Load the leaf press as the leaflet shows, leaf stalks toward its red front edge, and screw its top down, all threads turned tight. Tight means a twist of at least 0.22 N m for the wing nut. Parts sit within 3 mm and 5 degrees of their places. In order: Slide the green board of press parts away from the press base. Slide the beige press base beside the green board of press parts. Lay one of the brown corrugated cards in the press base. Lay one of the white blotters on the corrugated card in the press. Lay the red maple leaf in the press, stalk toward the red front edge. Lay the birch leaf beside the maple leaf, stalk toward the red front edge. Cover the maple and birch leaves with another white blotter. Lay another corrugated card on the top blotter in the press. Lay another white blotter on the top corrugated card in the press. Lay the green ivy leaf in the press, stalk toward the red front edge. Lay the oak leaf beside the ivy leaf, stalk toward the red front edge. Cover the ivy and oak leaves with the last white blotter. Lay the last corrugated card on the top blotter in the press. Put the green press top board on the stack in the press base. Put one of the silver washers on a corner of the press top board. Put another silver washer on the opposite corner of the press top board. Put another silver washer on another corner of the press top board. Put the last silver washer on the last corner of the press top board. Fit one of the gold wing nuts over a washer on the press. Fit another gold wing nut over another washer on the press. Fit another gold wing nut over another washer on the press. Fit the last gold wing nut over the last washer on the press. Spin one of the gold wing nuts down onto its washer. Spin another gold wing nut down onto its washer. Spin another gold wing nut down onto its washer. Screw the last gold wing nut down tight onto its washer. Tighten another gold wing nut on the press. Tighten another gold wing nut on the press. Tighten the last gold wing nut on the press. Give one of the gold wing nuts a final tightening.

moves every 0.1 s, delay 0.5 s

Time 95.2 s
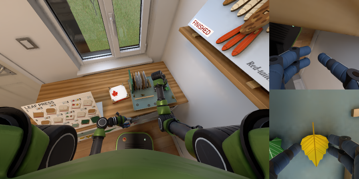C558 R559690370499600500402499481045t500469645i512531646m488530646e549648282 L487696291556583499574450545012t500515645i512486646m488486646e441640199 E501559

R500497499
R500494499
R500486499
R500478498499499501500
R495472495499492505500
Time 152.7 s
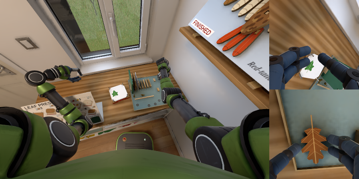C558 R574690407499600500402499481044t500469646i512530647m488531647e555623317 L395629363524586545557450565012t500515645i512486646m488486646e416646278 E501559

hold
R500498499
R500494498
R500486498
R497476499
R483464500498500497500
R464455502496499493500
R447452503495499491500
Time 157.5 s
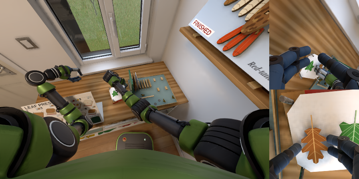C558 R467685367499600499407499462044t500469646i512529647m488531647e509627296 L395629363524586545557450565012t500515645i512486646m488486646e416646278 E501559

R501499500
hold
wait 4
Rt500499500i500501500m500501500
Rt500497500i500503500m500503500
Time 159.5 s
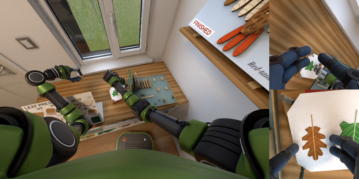C558 R467684368499600499407499462053t500464646i512535647m488535647e509627297 L395629363524586545557450565012t500515645i512486646m488486646e416646278 E501559

hold
hold
hold
R491475502503495508500
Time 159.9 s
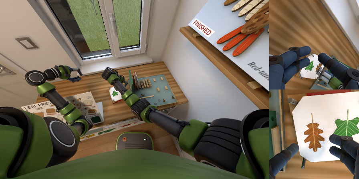C558 R467675368499600499407499462053t500464646i512535647m488535647e509627297 L395629363524586545557450565012t500515645i512486646m488486646e416646278 E501559

R481451504505490515500
R476429503507485520500
R478423500508483521500
R483421495510481520500
R488420491512481520500 L505499499500500501500
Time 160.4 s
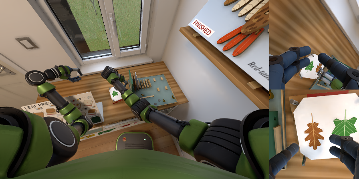C558 R467675368499600499407499462053t500464646i512535647m488535647e509627297 L395629363524586545557450565012t500515645i512486646m488486646e416646278 E501559

R493420485513480518500 L526501503498503504500
R498420481515480517500 L551503507497506508500
R504421476516479515500 L571504510495509511500
R509422472518479515500 L578505511495510512500
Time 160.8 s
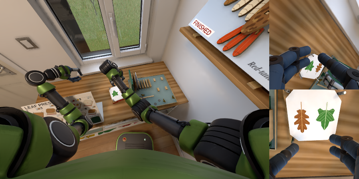C558 R458649369474596506419482444053t500464646i512535647m488535647e510628296 L395629363524586545557450565012t500515645i512486646m488486646e416646278 E501559

R514425467520479513500 L579504510495511512500
R518428465521480512500 L579505510495511511500
R527432476521485510500 L579504510495511511500
R537436490519491509500 L578504511495511510500
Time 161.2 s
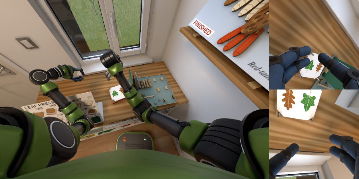C558 R456623364453588513439479424053t500464646i512535647m488535647e512630295 L408630365520589541564456563012t500515645i512486646m488486646e422647279 E501559

R546439503519496508500 L578504513494512510500
R552444508518500507500 L578504516492513509500
R559458513515504504500 L578504519490514509500
R566475518511508501500 L577504520488514509500
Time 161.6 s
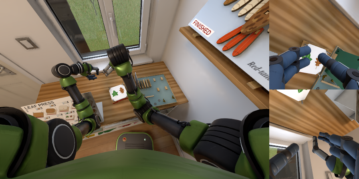C558 R460598354438576520460492409053t500464646i512535647m488535647e513630295 L434632369512593534577470557012t500515645i512486646m488486646e432647283 E501559

R571490520508511498500 L577505520488514509500
R573499520505513496500 L577507520488514509500
R573510518502514495500 L576513519488514509500
R570522516498515495500 L573520517488513509500
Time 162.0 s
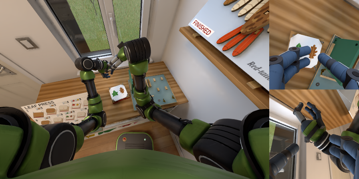C558 R476579356432565534462508408053t500464646i512535647m488535647e518627303 L459634374505597524587484547012t500515645i512486646m488486646e442644292 E501559

R565534515493514495500 L566533515489512508500
R559542514490514495500 L556542512490511507500
R552550513486514496500 L536535507
R545557511484514496500 L517520503497504502500
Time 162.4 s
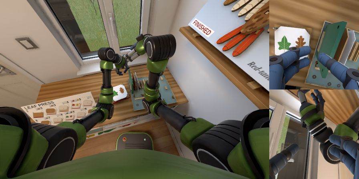C558 R500577363440564547450516415053t500464646i512535647m488535647e530629307 L484637380497599509594500533012t500515645i512486646m488486646e455636304 E501559

R538563509481513497500
R532566506480512498500 L499501499
R524570503479511499500
R518573499479510499500
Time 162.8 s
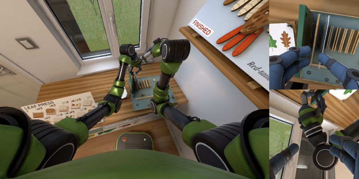C558 R519588367450571550439512421053t500464646i512535647m488535647e541635303 L502647384488599498597512521012t500515645i512486646m488486646e465629309 E501559

R513576495478509499500
R512577492478508499500
R512576491478507500500
R512575492478506500500
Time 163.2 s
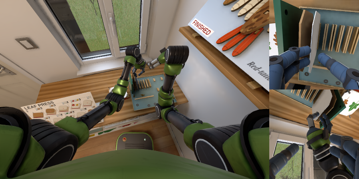C558 R532609370458582540429498430053t500464646i512535647m488535647e547641295 L505650384487599497597513519012t500515645i512486646m488486646e466628309 E501559

R512575491478506501500
R512576488478506502500
R512576483479505503500
R511571480480505503500
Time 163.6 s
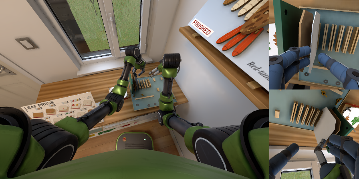C558 R538638368462590519421479442053t500464646i512535647m488535647e549646286 L505650385487599498597513519012t500515645i512486646m488486646e466628309 E501559

R508550484486504502500
R504526490
hold
hold
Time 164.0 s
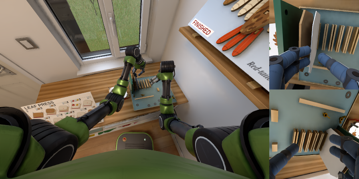C558 R542664364460592498419463455053t500464646i512535647m488535647e551648281 L505650385487599498597513519012t500515645i512486646m488486646e466628309 E501559

hold
hold
hold
R499499500 L499499499
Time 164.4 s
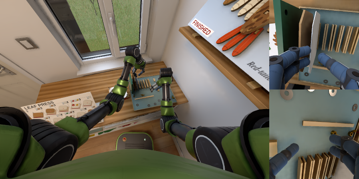C558 R544677360458590488418456462053t500464646i512535647m488535647e552649279 L505650385487599498597513519012t500515645i512486646m488486646e466628309 E501559

R498499500 L498499500
hold
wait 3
L497501497501500498500
L495504496501500496500
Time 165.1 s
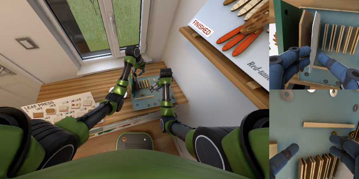C558 R543677360458590489418457462053t500464646i512535647m488535647e552649279 L505650385487599498597513519012t500515645i512486646m488486646e466628309 E501559

L495509496501499495500
L496512498
L498515498
L499515499
R500499499 L499511499
